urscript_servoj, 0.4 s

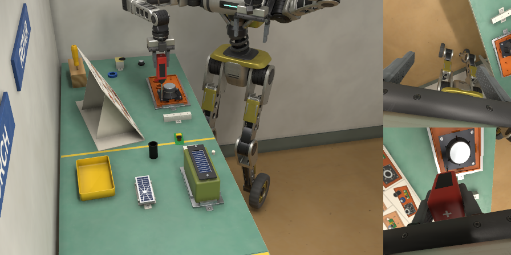R joints 89 48 -87 110 -90 93 19, 416 -186 203, 1 -1 -100, -68 73 -1, 42. L joints 135 49 -105 112 124 -97 61, 355 191 386, 0 0 -100, 0 -100 0, 110. Torso joints 450. Base. Camera 2006 805 1090, -74 -39 -54, -47 88 1
servoj([1.5468, 0.8392, -1.5148, 1.9268, -1.5793, 1.6152, 0.3359]) # right
rq_move(158) # right
servoj([2.3475, 0.8471, -1.8403, 1.9508, 2.1570, -1.6919, 1.0724]) # left
rq_move(0) # left
set_torso([0.450])
set_base([0.000, 0.000, 0.0000])

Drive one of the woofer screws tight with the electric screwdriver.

servoj([1.5795, 0.8380, -1.5345, 1.9314, -1.5584, 1.6113, 0.2619]) # right
rq_move(181) # right
servoj([2.3490, 0.8481, -1.8396, 1.9513, 2.1580, -1.6931, 1.0725]) # left
set_base([0.000, 0.000, 0.0001])
